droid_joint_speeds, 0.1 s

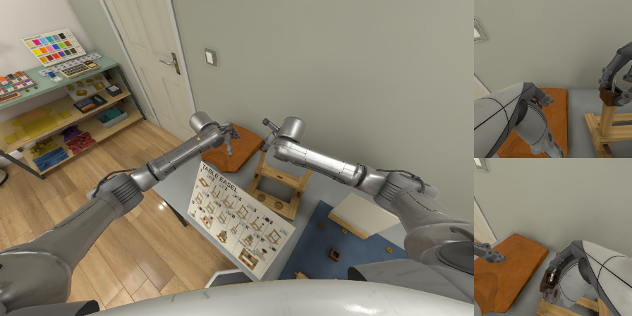R joints 33 45 -50 110 24 -75 106, 653 -196 234, 10 43 -90, 81 -56 -18, 28, tips 15 27 134, 26 71 136, 6 72 135, -11 47 60. L joints 46 19 -52 83 40 -57 51, 692 -57 214, -19 -36 -91, -95 30 8, 104, tips 9 10 133, 25 -112 135, 6 -113 135, -11 -113 131. Torso joints 883. Base. Camera 132 -9 825, 62 -6 -79, -11 -99 0

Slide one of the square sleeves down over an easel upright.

[-0.18, -0.15, -0.16, -0.26, -0.30, 0.29, 0.06, 0.87, 0.000, 0.000, 0.000, 0.000, 0.000, 0.000, 0.000, 0.000, 0.000, 0.000, 0.000, 0.000, 0.00, 0.00, 0.00, 0.00, 0.00, 0.00, 0.00, 0.00, 0.000, 0.000, 0.000, 0.000, 0.000, 0.000, 0.000, 0.000, 0.000, 0.000, 0.000, 0.000, -0.002, 0.000, 0.000, 0.00]
